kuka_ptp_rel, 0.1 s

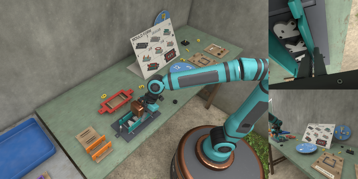R joints -40 -10 122 24 54 -63, 420 392 51, 0 42 -91, -100 -2 -1, 5. Camera 16 838 910, 50 -48 -72, -68 -73 1

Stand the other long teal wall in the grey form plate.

PTP_REL {A1 0.02, A2 0.08, A3 0.18, A4 0.08, A5 -0.23, A6 -0.14}
GRIP(0.4)
